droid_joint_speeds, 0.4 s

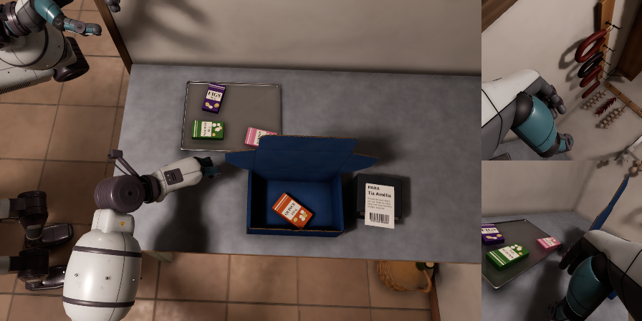R joints 118 45 -81 118 42 -68 76, 784 -46 83, 20 20 -96, 97 8 22, 68, tips 21 13 153, 30 102 155, 6 102 155. L joints 86 29 -10 142 14 -89 108, 682 180 464, 78 -63 -3, -62 -76 -21, 40, tips 21 -28 153, 30 -88 154, 6 -88 154. Torso joints 270. Base. Camera 833 -385 1044, 8 34 -94, 98 -21 1

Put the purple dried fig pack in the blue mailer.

[-0.12, -0.44, 0.07, -0.23, -0.23, -0.11, 0.60, 0.42, 0.000, 0.000, 0.000, 0.000, 0.000, 0.000, 0.000, 0.000, 0.000, 0.01, 0.00, 0.00, 0.00, 0.00, -0.01, 0.00, 0.67, 0.000, 0.000, 0.000, 0.000, 0.000, 0.000, 0.000, 0.000, 0.000, -0.002, 0.000, 0.000, 0.000]
